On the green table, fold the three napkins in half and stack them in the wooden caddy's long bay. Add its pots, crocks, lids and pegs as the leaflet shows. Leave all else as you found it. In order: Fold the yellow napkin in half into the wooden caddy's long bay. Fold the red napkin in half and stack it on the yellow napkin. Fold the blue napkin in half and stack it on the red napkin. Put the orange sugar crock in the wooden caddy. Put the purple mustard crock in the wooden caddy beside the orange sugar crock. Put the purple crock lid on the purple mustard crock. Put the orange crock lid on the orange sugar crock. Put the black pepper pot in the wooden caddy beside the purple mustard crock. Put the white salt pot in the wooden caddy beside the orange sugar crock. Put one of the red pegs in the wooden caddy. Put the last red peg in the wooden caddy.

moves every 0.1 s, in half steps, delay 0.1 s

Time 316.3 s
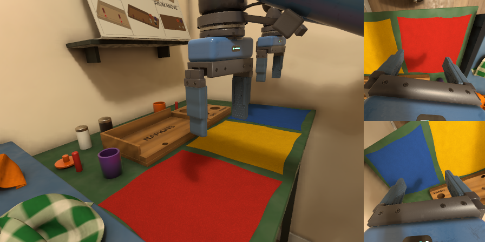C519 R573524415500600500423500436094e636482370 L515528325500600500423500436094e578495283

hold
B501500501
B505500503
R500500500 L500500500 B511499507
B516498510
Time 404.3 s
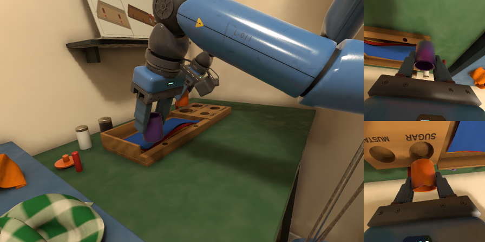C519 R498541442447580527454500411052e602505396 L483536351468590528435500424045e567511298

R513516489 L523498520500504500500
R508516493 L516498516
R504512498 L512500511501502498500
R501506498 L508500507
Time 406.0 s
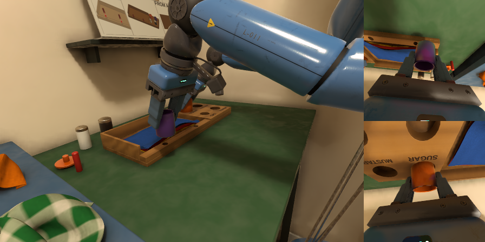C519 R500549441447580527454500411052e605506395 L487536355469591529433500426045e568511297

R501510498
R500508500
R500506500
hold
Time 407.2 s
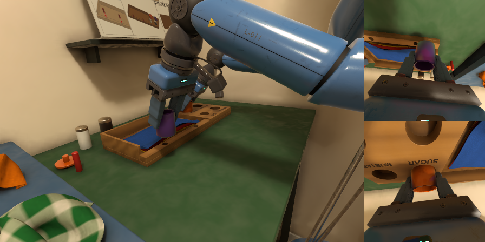C519 R500551440446580528454500411052e605506395 L487536355469591529433500426045e568511297

R497520501
R497522501
R496524502 L496502502500500500500
R496526502
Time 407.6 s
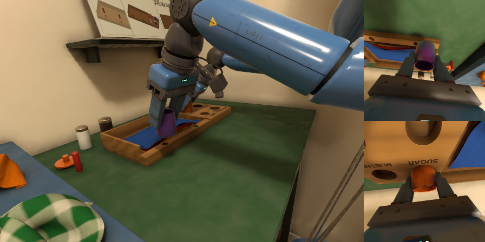C519 R500551440446580528454500411052e605506395 L488535354469590529433500426045e568511297

hold
R496528502
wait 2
R496530502
R496532502
R496534502
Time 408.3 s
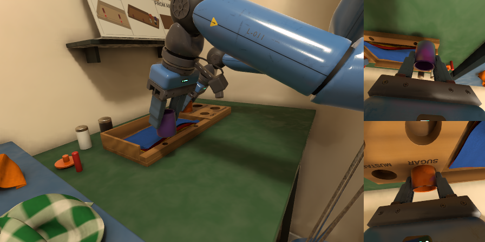C519 R500551440446579528454500411052e605506395 L488535354468590529433500426045e568511297

R496538502
R496542502
R496544502
R496548502
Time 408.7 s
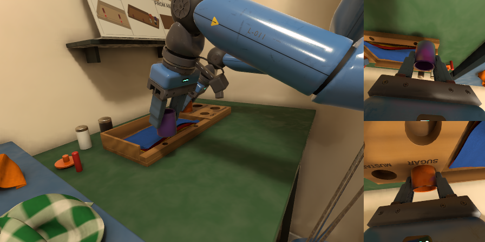C519 R499551440445579528454500411052e605506395 L488535354468590529433500426045e568511297

R496552502
R496554502
R493508505498500499500
hold
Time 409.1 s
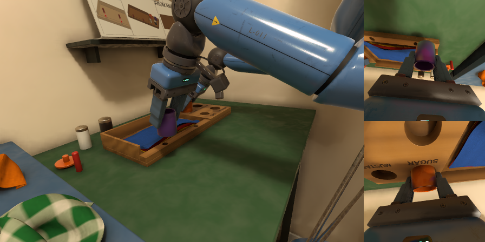C519 R499551441445578529454500411052e605506395 L488535354468590529433500426045e568511297

hold
hold
R495508504
hold
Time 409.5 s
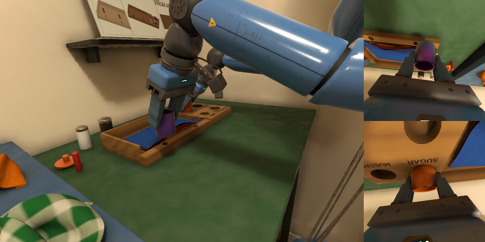C519 R499551441445579528454500411052e605506395 L487535354468590529433500426045e568511297

hold
R496506502
R496504502
R496502502
R496500502
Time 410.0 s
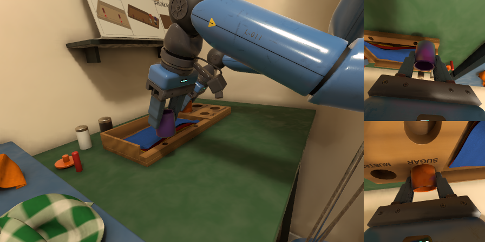C519 R499551441445579528454500411052e605506395 L487536355468590529433500426045e568511297

R496498502
hold
hold
hold
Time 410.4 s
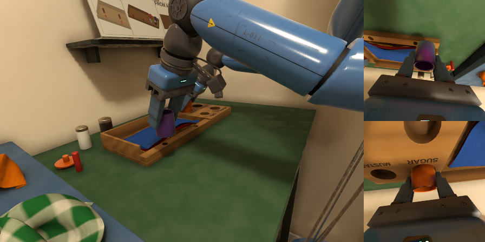C519 R499551441446579528454499411052e605506395 L487536355469590529433500426045e568511297

R496496502502500501500
R499494502
hold
R499494502
hold
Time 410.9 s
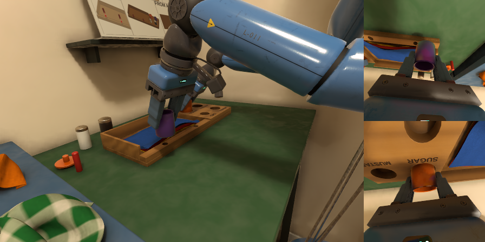C519 R499550441446579528454500411052e605506395 L487536355469590529433500426045e568511297

hold
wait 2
R500500500
R500502500
R500504500
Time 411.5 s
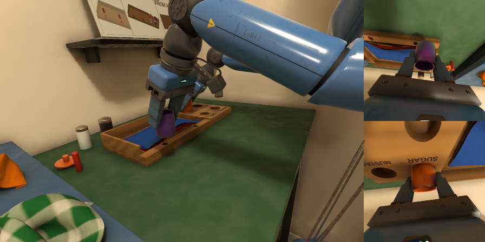C519 R499550441446579528454500411052e605506395 L487536355469590529433500426045e568511297

hold
R500504500
L500500500
hold
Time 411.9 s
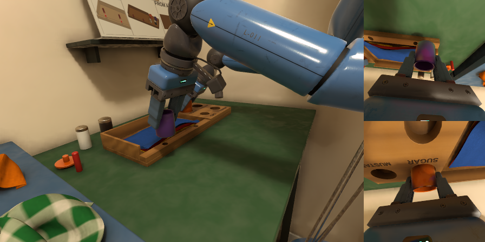C519 R499551441445579528454500411052e605506394 L487536355469590529433500426045e568511297

hold
R500500500500500500514
hold
hold
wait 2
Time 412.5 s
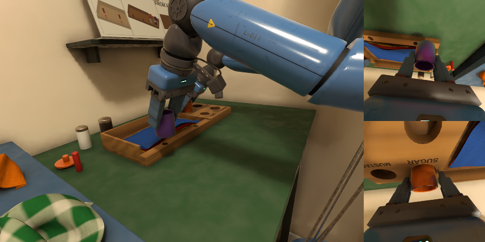C519 R499551441445579528454500411066e605506394 L487536355469590529433500426045e568511297

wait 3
R501498498
R504494498
R504486498
R505480498
R504472500
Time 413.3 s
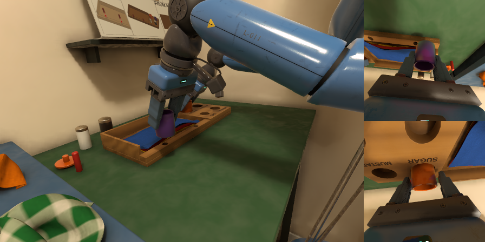C519 R500549440446579528454500411066e606506394 L487536355469590529433500426045e568511297

R503466502500500500496
R503456506
R505456512500500500483
R500474528498504499500
